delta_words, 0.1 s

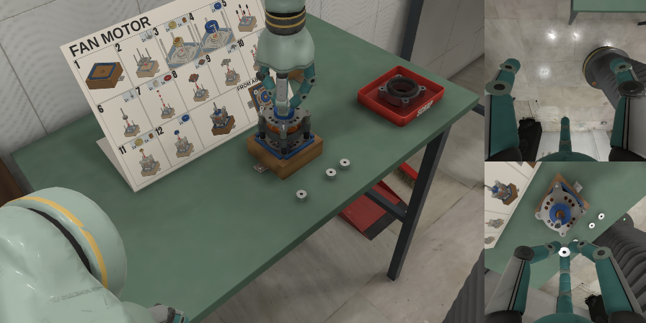R 38 503 615, 0 100 0, 75 0 -66, 14, tips 0 -16 146, 12 7 146, -13 7 146. L -127 445 124, 0 100 0, 35 0 94, 142, tips 0 82 147, 71 -41 147, -71 -41 147. Base. Camera 676, -5 72 69, 100 7 0

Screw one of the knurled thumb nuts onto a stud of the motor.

R left 4 down 22 away 5 ccw 6 close 14t500509496i490492494m511494494 L right 0 tipaway 0 B500500500
